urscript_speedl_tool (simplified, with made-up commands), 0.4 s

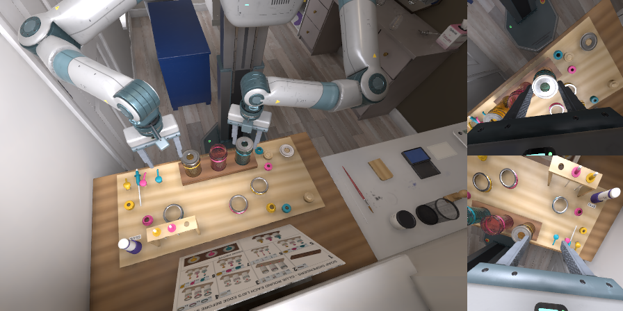R -187 607 329, 0 100 0, -90 0 -45, 84. L 78 654 428, 0 100 0, 97 0 -23, 66. Base. Camera 1656, 5 87 49, 100 -5 0

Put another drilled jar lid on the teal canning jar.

right: speedl(in_tool([0.000, 0.000, 0.000, 0.00, 0.00, 0.00]), a=5)
right: rq_move(87)
left: speedl(in_tool([0.005, -0.001, 0.024, 0.00, 0.00, 0.00]), a=5)
left: rq_move(128)
set_base([0.000, 0.000, 0.000])
